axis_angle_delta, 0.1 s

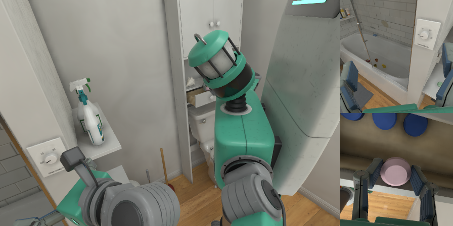R 188 -827 1055, 8 -8 -99, -72 -69 -1, 44. L 395 420 1339, 97 -19 -16, -16 -97 18, 116. Base. Camera 92 598 1602, 26 -85 -46, -97 -23 -11

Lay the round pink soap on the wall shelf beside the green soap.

right position: 1.4 1.8 3.8; rotation: -0.71 -0.55 0.44 2.3; gripper: 3.1
left position: 0.0 0.0 0.0; rotation: -0.92 0.37 -0.08 0.1
base: 0.0 0.0 0.0
